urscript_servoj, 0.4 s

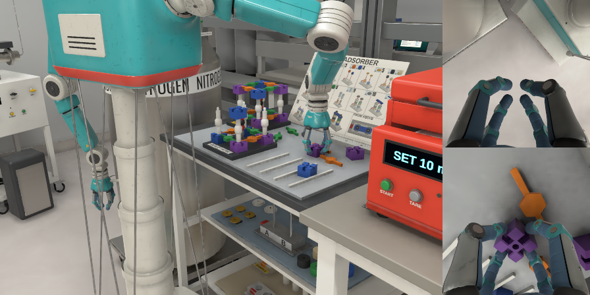R joints 44 65 -80 90 -108 54 -37, 396 -404 891, 1 0 -100, -23 -97 0, 38, tips 0 -26 123, 26 0 123, 0 26 123, -27 0 123. L joints -2 29 -71 50 -160 24 -36, 82 341 592, 0 0 -100, 0 -100 0, 20, tips 0 17 123, 17 0 123, 0 -17 123, -17 0 123. Torso joints 650. Base. Camera -755 -1005 1361, 71 62 -34, 64 -76 -4
servoj([0.7684, 1.1273, -1.3955, 1.5768, -1.8890, 0.9466, -0.6436]) # right
rq_move(178) # right
set_thumb([0.000, -0.026, 0.123]) # right
set_index([0.026, 0.000, 0.123]) # right
set_middle([0.000, 0.026, 0.123]) # right
set_ring([-0.027, 0.000, 0.123]) # right
servoj([-0.0269, 0.5026, -1.2313, 0.8787, -2.7949, 0.4157, -0.6262]) # left
rq_move(215) # left
set_thumb([0.000, 0.017, 0.123]) # left
set_index([0.017, 0.000, 0.123]) # left
set_middle([0.000, -0.017, 0.123]) # left
set_ring([-0.017, 0.000, 0.123]) # left
set_torso([0.650])
set_base([0.000, 0.000, 0.0000])

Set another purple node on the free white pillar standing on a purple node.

servoj([0.7818, 1.1565, -1.3878, 1.6200, -1.8819, 0.9679, -0.6313]) # right
rq_move(217) # right
set_thumb([0.000, -0.005, 0.113]) # right
set_index([-0.002, 0.000, 0.109]) # right
set_middle([0.000, -0.003, 0.107]) # right
set_ring([0.002, 0.000, 0.108]) # right
set_middle([0.000, -0.016, 0.123]) # left
